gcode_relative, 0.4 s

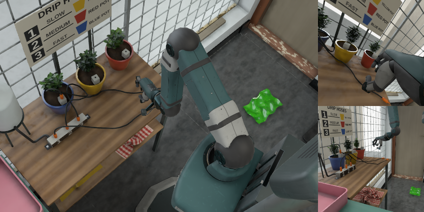R 496 -185 142, 40 -2 -92, 73 -59 33, 19, tips 17 23 106, 17 70 108, 6 43 75. Camera 143 500 1487, 16 -45 -88, -84 -54 12

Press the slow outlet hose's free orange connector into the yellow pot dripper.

G91 G1 X-48.1 Y-50.5 Z-33.9 A-9.8 B11.7 C2.3 S18.6
